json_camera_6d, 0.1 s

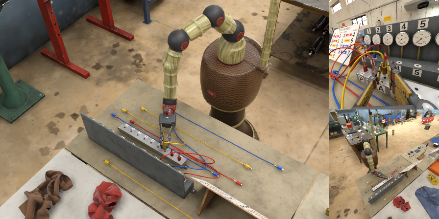R 0 184 2085, -11 83 -54, -99 -4 13, 17. Base. Camera 1792, -6 -65 -76
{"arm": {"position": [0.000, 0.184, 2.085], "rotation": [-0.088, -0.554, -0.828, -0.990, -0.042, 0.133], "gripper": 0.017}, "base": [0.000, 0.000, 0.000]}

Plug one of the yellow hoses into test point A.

{"arm": {"position": [0.001, 0.189, 2.090], "rotation": [-0.088, -0.555, -0.827, -0.990, -0.042, 0.133], "gripper": 0.000}, "base": [0.000, 0.000, 0.000]}
